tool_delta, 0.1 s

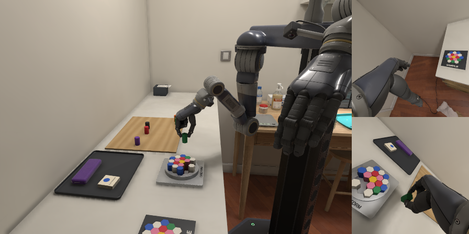R 34 411 909, -1 100 1, -100 -1 2, 8, tips 15 31 124, 16 63 125, 7 45 62, -10 43 56, -22 42 51. L 214 169 373, 0 100 0, 79 0 62, 96, tips 15 12 123, 21 -106 124, 4 -106 125, -13 -107 122, -28 -104 102. Base. Camera 522, 0 34 94, 100 1 0

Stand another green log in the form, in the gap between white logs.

R546491499501501482492t501511497i502489497m500500500r500500500l500500500 L500500500500500500500 B500500500
